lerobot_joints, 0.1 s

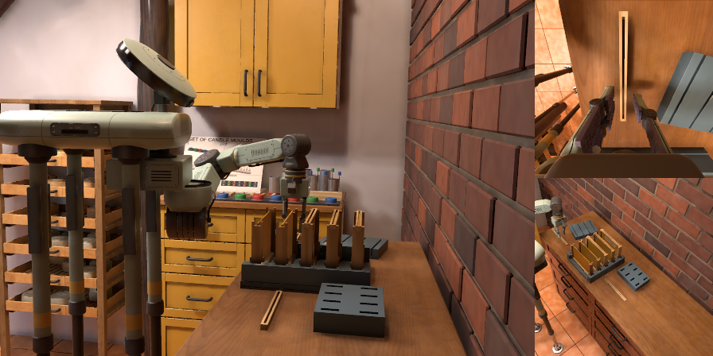R joints -89 106 62 126 59 101 56, 532 119 61, 0 -1 -100, 98 -18 0, 30. Torso joints 612. Base. Camera 439 -1553 411, 1 99 -12, 100 0 2
{"j1.pos": -89.5, "j2.pos": 106.2, "j3.pos": 61.6, "j4.pos": 126.3, "j5.pos": 59.5, "j6.pos": 101.4, "j7.pos": 56.1, "grip.pos": 25, "t1.pos": 611.5, "forward.pos": 0.0, "left.pos": 0.0, "turn_left.pos": 0.0}

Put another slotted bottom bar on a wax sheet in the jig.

{"j1.pos": -90.8, "j2.pos": 107.1, "j3.pos": 62.5, "j4.pos": 126.5, "j5.pos": 59.6, "j6.pos": 100.2, "j7.pos": 57.5, "grip.pos": 25, "t1.pos": 612.0, "forward.pos": -0.1, "left.pos": -0.1, "turn_left.pos": 0.0}
